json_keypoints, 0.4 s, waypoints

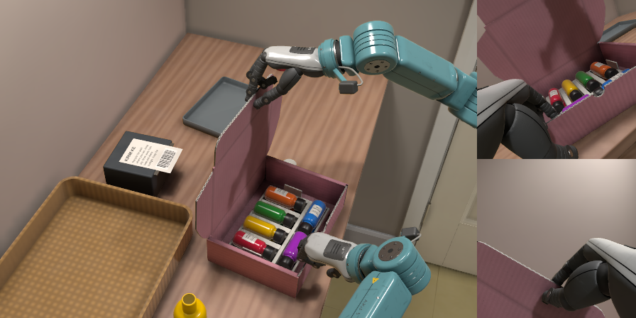R 775 -10 295, 37 38 -85, 89 11 44, 0, tips 15 40 125, 16 56 126, 6 43 74. L 575 74 57, 24 -21 -95, -97 -12 -21, 25, tips 15 -19 124, 16 -74 125, 6 -44 74. Base. Camera 332 709 960, 40 -60 -69, -83 -56 1
{"right": {"points": [730.1, -55.9, 396.1, 766.0, -11.1, 290.3, 783.8, -8.8, 299.1], "thumb": [15.3, 39.6, 125.2], "index": [16.2, 55.9, 126.4], "middle": [6.4, 43.4, 74.4]}, "left": {"points": [546.9, 99.4, 170.3, 553.7, 71.2, 51.7, 597.0, 76.8, 61.3], "thumb": [15.4, -19.2, 124.5], "index": [15.5, -74.0, 125.1], "middle": [5.9, -43.7, 73.9]}, "base": [0.0, 0.0, 0.000]}

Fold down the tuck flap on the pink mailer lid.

{"right": {"points": [684.6, -61.8, 359.9, 749.5, -13.2, 270.8, 764.2, -11.3, 284.9], "thumb": [18.6, 66.1, 113.0], "index": [21.4, 30.4, 113.2], "middle": [6.4, 43.5, 69.3]}, "left": {"points": [546.7, 99.2, 170.0, 553.6, 71.1, 51.4, 596.8, 76.7, 60.9], "thumb": [15.6, -19.2, 124.4], "index": [15.0, -74.1, 125.1], "middle": [5.5, -44.2, 74.1]}, "base": [-0.1, 0.1, 0.000]}
